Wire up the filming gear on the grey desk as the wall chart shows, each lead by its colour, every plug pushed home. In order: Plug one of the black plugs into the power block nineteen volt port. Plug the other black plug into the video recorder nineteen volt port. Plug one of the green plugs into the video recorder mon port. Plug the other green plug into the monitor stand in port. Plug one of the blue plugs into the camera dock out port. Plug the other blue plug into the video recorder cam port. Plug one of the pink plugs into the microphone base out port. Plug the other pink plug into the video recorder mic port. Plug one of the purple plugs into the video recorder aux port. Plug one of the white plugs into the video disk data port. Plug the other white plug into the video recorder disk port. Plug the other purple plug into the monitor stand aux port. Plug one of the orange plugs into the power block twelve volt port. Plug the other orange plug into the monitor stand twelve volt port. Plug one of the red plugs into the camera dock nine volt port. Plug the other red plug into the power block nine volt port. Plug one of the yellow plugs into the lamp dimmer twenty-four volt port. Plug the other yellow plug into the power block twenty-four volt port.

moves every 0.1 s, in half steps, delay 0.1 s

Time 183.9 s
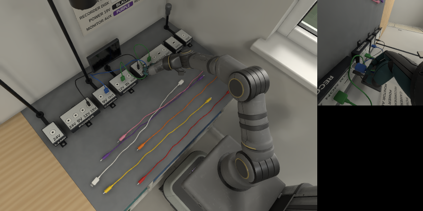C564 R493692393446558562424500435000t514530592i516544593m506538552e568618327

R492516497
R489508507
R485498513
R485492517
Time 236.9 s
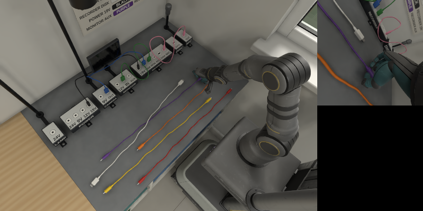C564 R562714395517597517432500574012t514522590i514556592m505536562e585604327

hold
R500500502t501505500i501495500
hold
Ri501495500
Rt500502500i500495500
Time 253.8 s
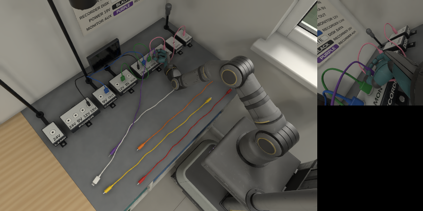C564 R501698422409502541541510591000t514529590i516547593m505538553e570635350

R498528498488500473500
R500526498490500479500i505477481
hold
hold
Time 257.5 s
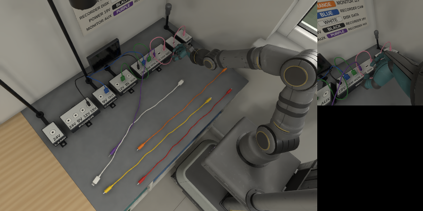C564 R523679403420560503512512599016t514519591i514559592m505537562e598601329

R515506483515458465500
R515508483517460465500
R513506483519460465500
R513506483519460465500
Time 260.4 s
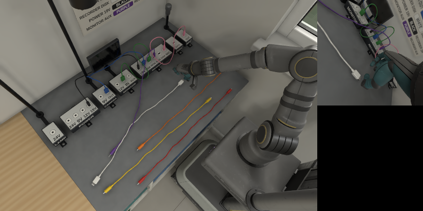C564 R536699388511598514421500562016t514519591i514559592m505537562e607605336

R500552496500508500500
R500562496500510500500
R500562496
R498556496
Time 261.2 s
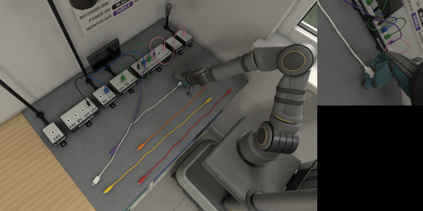C564 R536713387512598513424500566016t514519591i514559592m505537562e604611346

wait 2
R500500500
hold
Rt500503500i500497500
Rt501505500i501495500
hold
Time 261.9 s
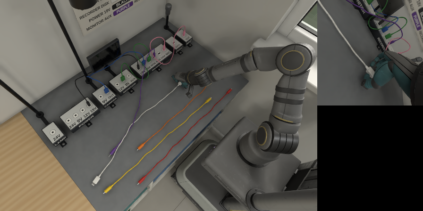C564 R536714387512598513425500566014t514521591i514558592m505537562e604612347

Ri501495500
Ri500495500
Rt500501500i500495500
Rt500502500i500495500
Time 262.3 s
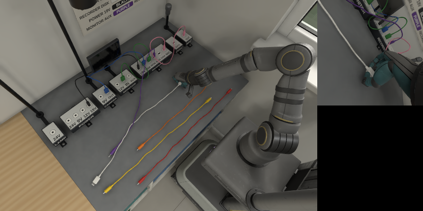C564 R536714387512598513425500566008t515524591i515552592m505537562e604612347

Rt500500499i500499499
Rt500502498i501497498m500500497
hold
Rt501504498i501496498
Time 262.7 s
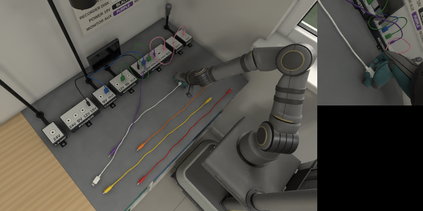C564 R536714387512598513425500566007t514524590i515551591m505537561e604612347

R500494500t500503499m500500497
R500486500
R500472500m500500497
R502458502t500503499m500500497
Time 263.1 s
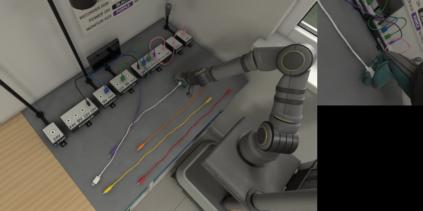C564 R536713387512598513424500566006t515525590i515551591m505537558e604612346

R502434502
R500412502
R500406500
R498412500
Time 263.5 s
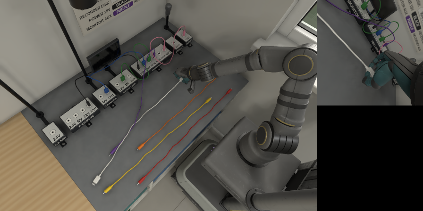C564 R536703387512598513425500566006t515525590i515551591m506537555e604607339

R500436500
R500458500
hold
hold
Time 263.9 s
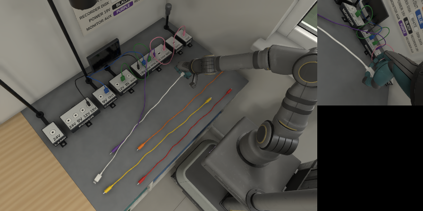C564 R536694387511598513424500566006t515525590i515551591m506537555e606602332

R500496502
hold
hold
hold
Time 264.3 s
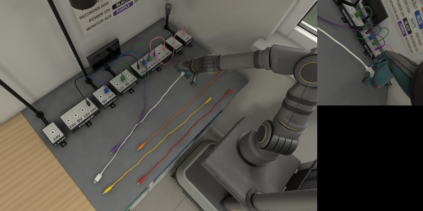C564 R536693387512598513425500566006t515525590i515551591m506537555e606602331

R499486508500502502500t501505498i501494497
R501472516498504506500t501513494i502487493
R502458528495510514500t503520489i504481487
R505454539490514523500t503523487i504479485m500500499
R506456551488520531500t503523486i502478484m500501498e543512515
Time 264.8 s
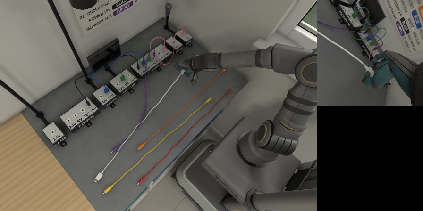C564 R536690389510599512426499567006t515525590i518550592m506537555e608601331

R508462557485524539500i504478484e544516524
R509470559485528541500t503524485e540518525
R510478557485530543500
R508486553485532541500
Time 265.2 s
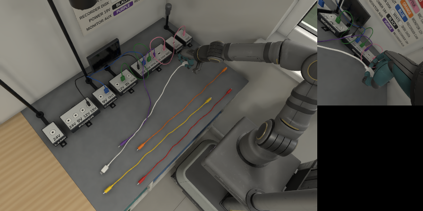C564 R536684396493600505435491575006t515525591i515550592m506538553e614603333

R508490549485532541500
R507494545487534541500
R507496543487534539500
R505498539487536539500
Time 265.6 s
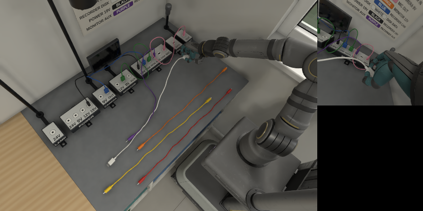C564 R537682404472596500451485586006t515525591i515550592m506538553e616605336

R505500537487536537500
R505498535489538537500
R507498535489538537500
R507496533491538537500
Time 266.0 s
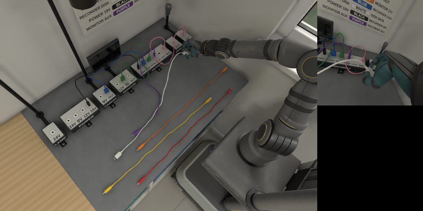C564 R537682409454589501471484594006t515525591i515550592m506538553e611604334

R507498535491540535500
R507500533493540536500
R505500533493542534500
R505500533493542534500
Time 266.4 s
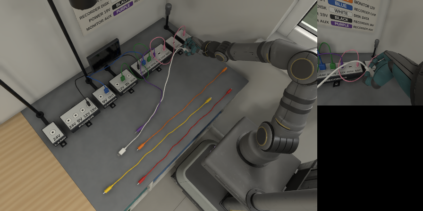C564 R537681414438578508493485599006t515525591i515550592m506538553e604603333

R505500533493542534500
R505502533495542534500
R503502532497544534500
R503504532497544534500
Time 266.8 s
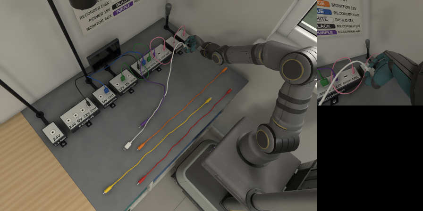C564 R538681419428567520517489598006t515525591i515550592m506538553e599603333

R501504532499544532500
R503504536499544532500
R503504538501544532500
R503506542503544532500
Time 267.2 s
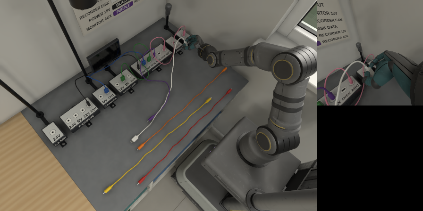C564 R538681425424554536540495592006t515526591i515550592m506538553e594605335

R501508544503544532500
R498512550505544533500
R495516558507542533500
R491526567508542531500
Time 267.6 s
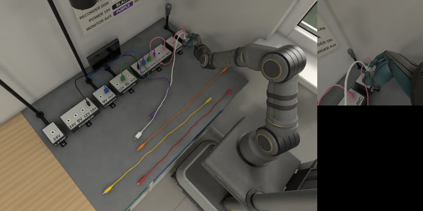C564 R538682432426541554560502580006t515526591i515550592m506538553e589609339

R486538571508538529500
R481552567506528521500
R477562556
R479560540
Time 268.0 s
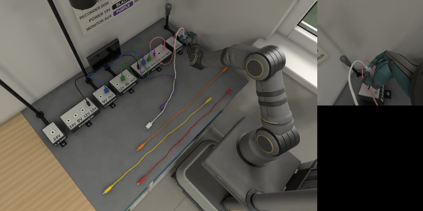C564 R537686443433527569574509567006t515526591i515550592m506538553e583619347

R484548527
R489530513
hold
R498506502
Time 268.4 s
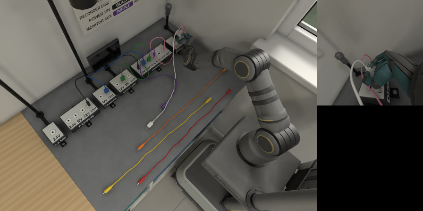C564 R534694448435525572576510565006t515526591i515550592m506538553e579628352

hold
hold
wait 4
R478504500502494500500
R458510499504490500500
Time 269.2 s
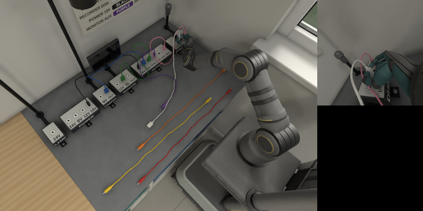C564 R534695448435525572575510565006t515526591i515550592m506538553e579629352

R456516501504490500500
R472516504
R488514505
R498510506
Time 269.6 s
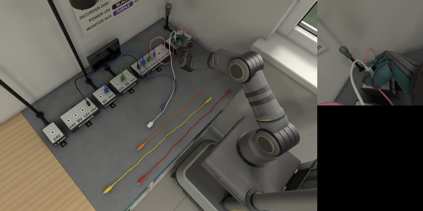C564 R528697448432524569573509568006t515526591i515550592m506538553e577632353

R500508506
R502504506
R504504506
R504504506502500500500
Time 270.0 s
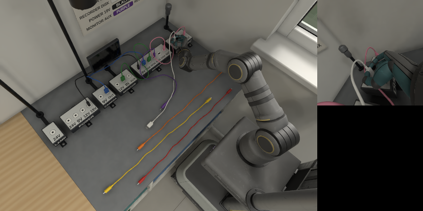C564 R528698449432524569572509569006t515526591i515550592m506538553e577634354

R502506500508500501500
R500508494516500499500t502525484i505477482
R497510490518500499500
R495514490516500499500
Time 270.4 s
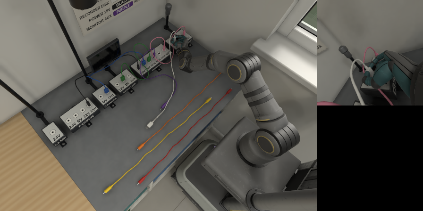C564 R528698449432521570572505569006t516526591i515550592m506538553e576635354

R495514492
R496514494506498500500
R496512496
hold
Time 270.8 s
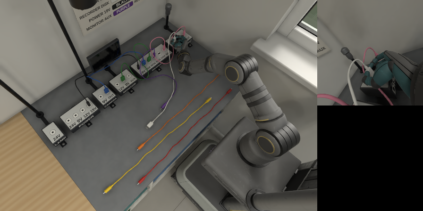C564 R528698449432516571572501569006t516526591i516550592m506538553e575637355

hold
R496510498498500500500
hold
hold
hold
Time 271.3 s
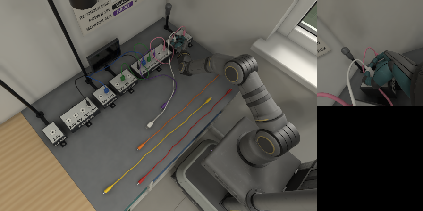C564 R528699449431515571572501569006t516526591i516550592m506538553e575638355

R496512496
R496514494
R496518496
R496522496496500498500
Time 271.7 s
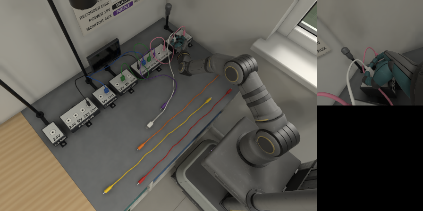C564 R528699448432515571572501569006t516526591i516550592m506538553e575638355

R496526498
R496528496
hold
hold
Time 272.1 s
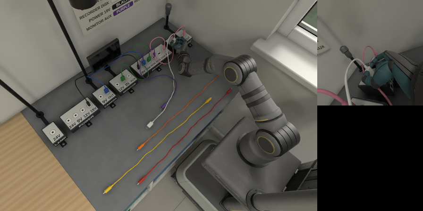C564 R528701448432516571572501569006t517526591i516551593m506538553e575639355

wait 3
R498508500t501523486i504478484
R500500502t500514492i502487491m500499504
R500496504t498503498i500499498m500499507
R500492504t498498499i499504499m500500506
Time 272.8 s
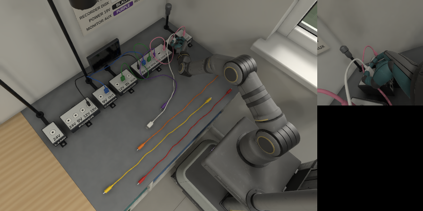C564 R528701448432517571572501569005t517526591i516551593m506537555e575639355

R500482502i499504499m500500505
R502476502t498498500i499504500m500500504
R502478500i499502500
hold
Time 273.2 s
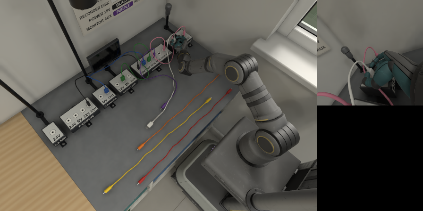C564 R528698448432517571572501569010t514524590i515555592m506537562e575637354

Ri500499500
hold
hold
Rt501501500
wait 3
R513492489t500497500i500503500
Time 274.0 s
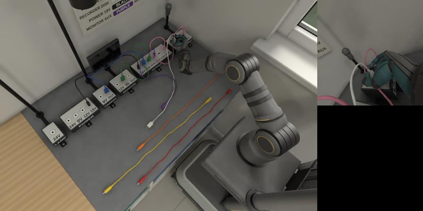C564 R528697448432517571572501569009t515524590i515554592m506537563e576636354

R526482476
R541460459
R550438450
R551412440502494500500
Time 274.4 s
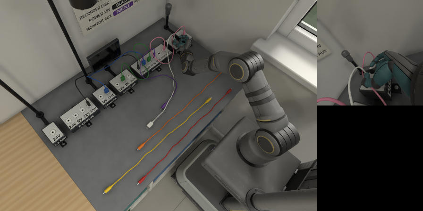C564 R532694445432517571572501569013t515522590i515557592m506537563e577632353

R548396430502488498500
R529404408506476496500
R509428386510466495500
R488462377512456495500
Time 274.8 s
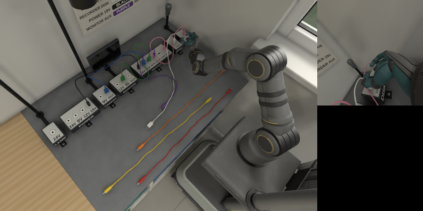C564 R538680434427517567567499574013t515521590i515557592m506537563e584616345

R477486380515450493500
R471502389515446491500
R470510401515446489500
R471512409515446485500
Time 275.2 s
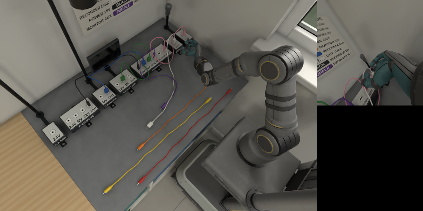C564 R534677415414516548547491588013t515521590i515557592m506537563e588609338

R472512418515446483500
R474510422516448481500
R476510426514448481500
R476508428514448479500
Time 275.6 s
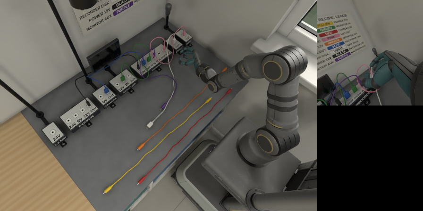C564 R530679402406521525521481596013t515521590i515557592m506537563e589608337

R475508432512450477500
R475508432512450473500
R473508432510452471500
R473508430510452469500
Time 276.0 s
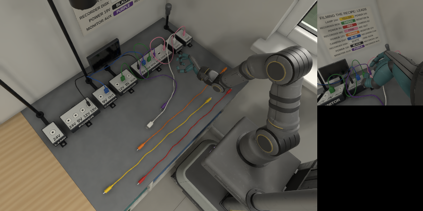C564 R526681391405532502493474596013t515521590i515557592m506537563e591606335

R474508428508454469500
R472508426507454466500
R470508421503456466500
R467510415501456464500
